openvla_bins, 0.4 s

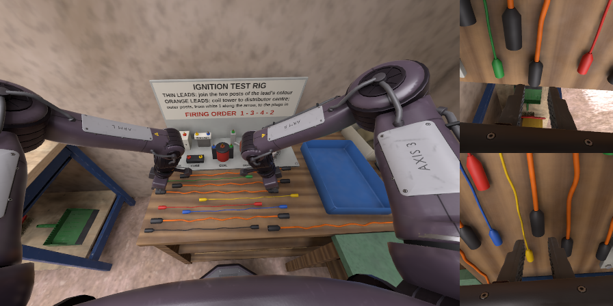R 192 140 657, 43 60 68, -2 -75 67, 28. L -298 143 652, -42 61 67, 2 75 -66, 28. Base. Head -3 48. Camera 646, 0 -66 -75

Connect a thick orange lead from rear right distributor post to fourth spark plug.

125 137 143 128 127 129 66 126 139 143 128 129 129 66 128 128 128 128 128
